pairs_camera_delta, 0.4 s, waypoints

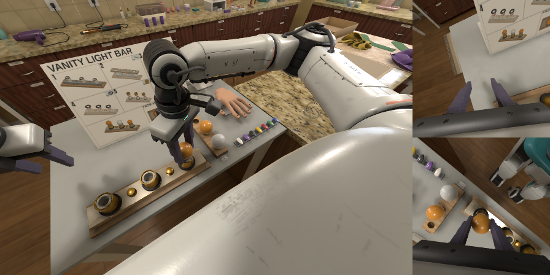R -65 43 442, 0 62 78, -44 70 -56, 50. L -397 71 383, -23 39 89, 92 -21 33, 57. Base. Head -32 52. Camera 1333, 0 -62 -78

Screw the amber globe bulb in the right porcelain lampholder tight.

R: position x=+0 y=-1 z=+1 rotation rx=+0.4 ry=+31.4 rz=+39.8 grip=-5 | L: position x=+0 y=+0 z=+0 | base forward=+0 left=+0 turn_left=+0.0
